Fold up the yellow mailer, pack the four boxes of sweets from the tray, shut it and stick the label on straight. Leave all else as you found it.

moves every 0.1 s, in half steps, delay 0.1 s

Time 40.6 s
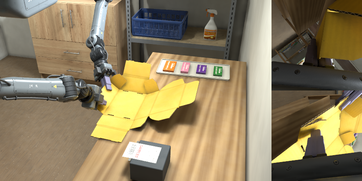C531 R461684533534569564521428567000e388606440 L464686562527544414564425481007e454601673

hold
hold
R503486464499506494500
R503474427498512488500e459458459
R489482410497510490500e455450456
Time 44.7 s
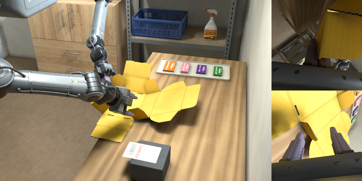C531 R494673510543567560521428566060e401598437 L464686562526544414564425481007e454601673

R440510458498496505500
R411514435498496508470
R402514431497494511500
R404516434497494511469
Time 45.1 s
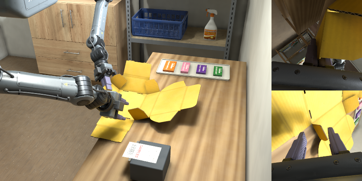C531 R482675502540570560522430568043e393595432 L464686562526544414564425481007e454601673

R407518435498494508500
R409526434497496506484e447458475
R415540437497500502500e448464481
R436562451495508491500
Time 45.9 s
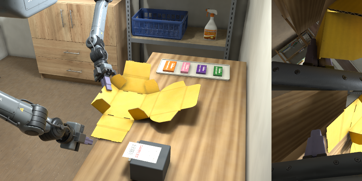C531 R452694481543572554522433571000e373590427 L464686561527544414564425481007e454601673

R517462543
R510432535502500499500
R509420541505500497500
R512424546506500499500
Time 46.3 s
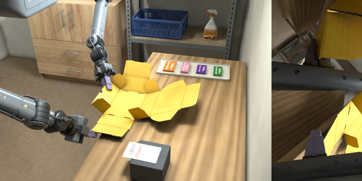C531 R455691491548571553521433571000e373591428 L464686562527544415564425481007e454601673

R514428550506498499500e506482490
R518444561e515498498
R518464574495500503500e528520510
R520486585485500506500
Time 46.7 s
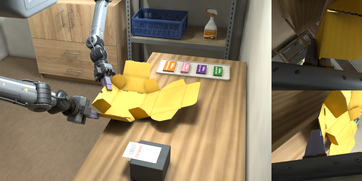C531 R459676501549568555520431569000e373587426 L464687562528545415564425481007e454601673

R520512594477498508500
R522530593473498508500
R523524579471498509500
R516522553476500506500
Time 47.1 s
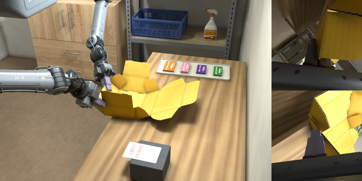C531 R463676519545578543523443579000e384598433 L464687562527545415564425481007e454602673

R510514526488500502500
R501506493498500501500
R496498468509502500500
R494494456514502497500
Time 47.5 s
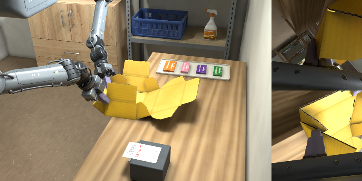C531 R465677526542583536524452584000e391604438 L464687562527545415564425481007e454602673

R494490453518500495500e463460466
R498492464513500495500 L502498499502504508500
R504496479 L511498499506502519500
R510500494 L520496498511502528500
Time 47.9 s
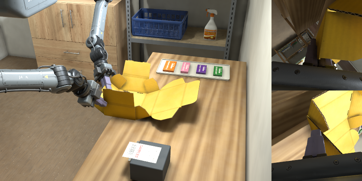C531 R464675517545577545523442578000e384597432 L464686561526545414565427482007e454601673

R514500497 L528494496513502536500
R516500496500502500500 L530494492515502540500
R516500496 L532494491515500544500
R515500498 L533496493516500546500
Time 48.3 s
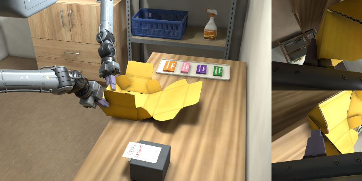C531 R466676516545577545523442578000e385597432 L468685560514554417579443477007e460595674

R517500497 L535496492516500546500
R519500497 L535498492516500546500
R516498496 L532498491517500543500
R512498498 L528500493516500537500e541490459
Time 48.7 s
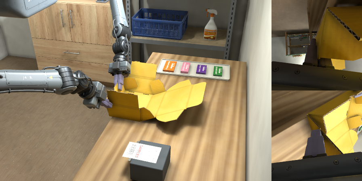C531 R470676515546577544523442578000e387598433 L475683559493563423593475472007e469591669

R510500497 L524502494513500532500
R506502499 L516504496510500522500
L507502496
R488496500502502499500
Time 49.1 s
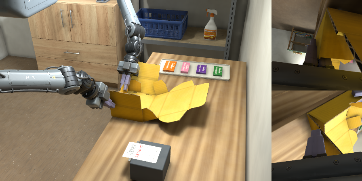C531 R473676515546577544523442578000e388598433 L482683557475566429595504470007e475589661

R465488494500504496500 L500502500503500501500
R446484489497506495500
R441482489498506492500 L497502499
R458486494499504494500
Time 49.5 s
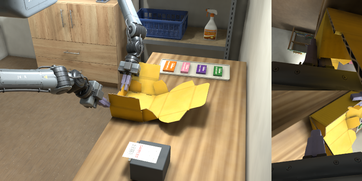C531 R466673513549576542524442578000e382596431 L482683557474566429595505470007e476589661

R482494496
hold
R502500499
hold
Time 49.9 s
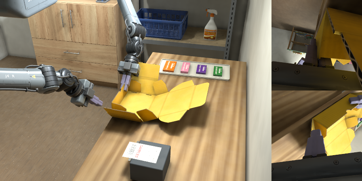C531 R460671513551575541524441577000e377593429 L482683557475566429595505470007e476590661

hold
hold
L499504503
hold
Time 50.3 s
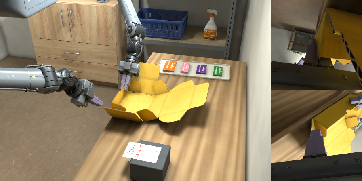C531 R460671513551575541524441577000e377593429 L482683557475566429595505470007e476589661

hold
hold
R519494505481504495524
R537488509459508488540e536536524
R546484513453510485540e545548537
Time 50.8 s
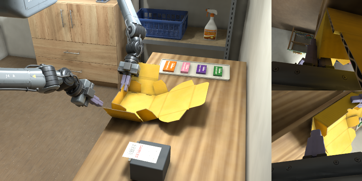C531 R462671512553577536524446580000e378595430 L482683557475566429595505470007e475590661

R549488510454510487540e549552544
R551500509456510486540e570544548
R558510509456510486540e608524550
R566522507456508486536e646504561
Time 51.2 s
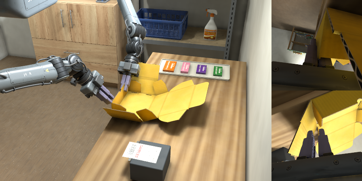C531 R473669515563578505526473593021e390605439 L482683557475566429595505470007e475590661

R577530503455506484500e661488575
R556522498468504488500
hold
R498502497
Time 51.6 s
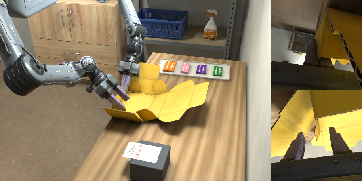C531 R487674516570569480529499596057e419604452 L482683557474566430595505470007e475590661

hold
R503500501
R513516499500500500497
R522536495500500500496
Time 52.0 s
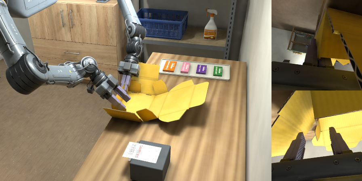C531 R487674515570569479529500596057e419604452 L482683557475566429595505470007e475590661

R527546494
R528546493
R522536495500500500500
R510526497
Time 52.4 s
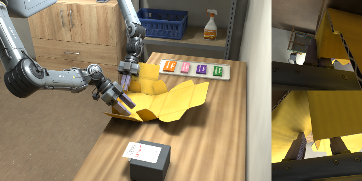C531 R493683514570568479529500596053e415610456 L482683557475566429595505470007e475590661

R503520498
R500518500
R500512500
hold
